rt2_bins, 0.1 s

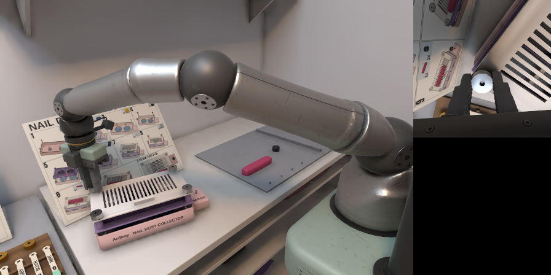R 568 427 109, 0 0 -100, -92 -40 0, 24. Base. Camera -107 587 492, 71 -59 -39, -66 -75 -5

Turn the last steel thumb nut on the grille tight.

0 128 128 128 128 128 87 212 128 128 128
